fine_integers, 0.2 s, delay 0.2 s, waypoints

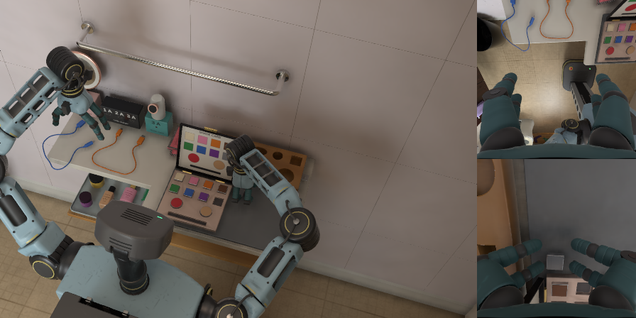R 527 -136 24, 1 -16 -99, -100 -9 0, 35, tips 19 -25 110, 19 26 110, -19 26 110, -19 -25 110. L 392 309 321, 0 0 -100, 0 -100 0, 112, tips 19 66 131, 19 -66 131, -19 -66 131, -19 66 131. Base. Camera -403 -338 1525, 57 15 -81, 32 -94 6
52748,-13618,2410,22373,-20414,1705,3494,1857,-2539,11007,1857,2575,11029,-1857,2560,10988,-1857,-2549,10991,39247,30902,32128,31406,4,-28,11170,1856,6611,13104,1857,-6609,13103,-1857,-6608,13104,-1857,6614,13101,0,0,0

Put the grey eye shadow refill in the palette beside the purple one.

52937,-13553,1010,21644,-21143,1704,3343,1857,-2346,10960,1857,2378,10975,-1857,2364,10933,-1857,-2349,10936,39176,30964,32167,31407,4,-30,11170,1857,6611,13104,1857,-6609,13103,-1857,-6608,13104,-1857,6614,13101,-14,-17,0
